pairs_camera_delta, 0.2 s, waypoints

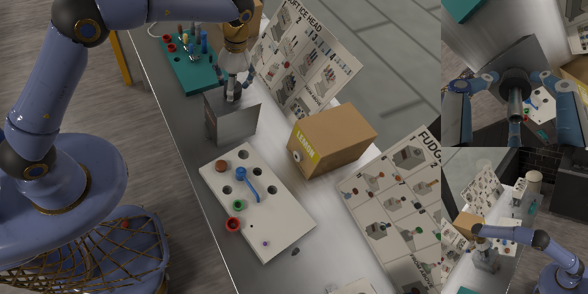R 35 -175 866, -2 54 84, 77 54 -33, 62, tips 0 -39 146, 33 20 147, -33 20 147. Camera 847, 1 -54 -84

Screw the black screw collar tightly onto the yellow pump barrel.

position x=+0 y=-1 z=-1 rotation rx=+0.7 ry=-13.7 rz=-20.9 grip=+1 index index_x=+1 index_y=+1 index_z=+0 middle middle_x=+0 middle_y=+1 middle_z=+0
